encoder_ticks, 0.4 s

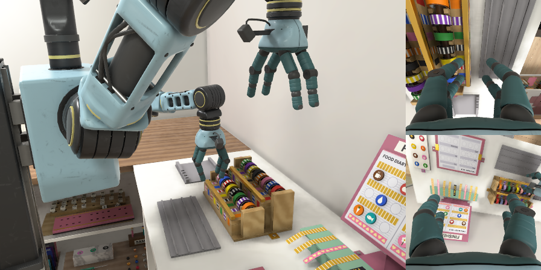R joints -11 133 36 104 -44 95 125, 391 -268 417, 0 0 -100, 0 100 0, 112, tips 19 -66 131, 19 66 131, -19 66 131, -19 -66 131. L joints 68 25 -74 107 72 -102 66, 408 38 141, 0 0 -100, -98 20 0, 39, tips 19 31 136, 19 -25 136, -19 -26 136, -19 26 136. Torso joints 709. Base. Camera -15 -735 532, 44 85 -30, 88 -47 -3
1921,3565,2462,3232,1549,3132,3472,112,19,-66,131,19,66,131,-19,66,131,-19,-66,131,2823,2328,1211,3266,2871,890,2797,39,19,31,136,19,-25,136,-19,-26,136,-19,26,136,709,0,0,2048

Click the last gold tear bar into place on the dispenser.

1919,3566,2462,3231,1550,3132,3471,112,19,-66,131,19,66,131,-19,66,131,-19,-66,131,2962,2441,1193,3420,3050,885,2878,112,19,67,131,19,-66,131,-19,-66,131,-19,66,131,708,0,0,2048
